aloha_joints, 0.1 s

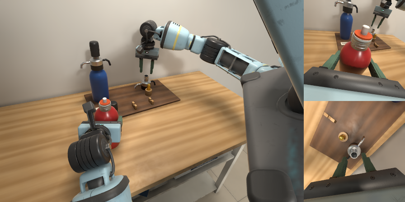R joints 124 51 -80 60 -94 100 -92, 615 -471 117, 0 1 -100, 98 20 0, 44. L joints 68 4 -28 103 -129 66 -21, 580 -61 111, 41 -84 -36, -90 -44 0, 79. Torso joints 329. Base. Camera 297 292 504, 28 -77 -58, -92 -38 6
[1.185, 0.072, -0.495, 1.793, -2.248, 1.149, -0.360, 0.71, 2.164, 0.886, -1.401, 1.049, -1.642, 1.743, -1.610, 0.40, 0.329, 0.000, 0.000, 0.000]

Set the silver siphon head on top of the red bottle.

[1.185, 0.071, -0.494, 1.793, -2.247, 1.150, -0.358, 0.62, 2.164, 0.882, -1.404, 1.038, -1.650, 1.741, -1.620, 0.40, 0.329, 0.000, 0.000, 0.000]
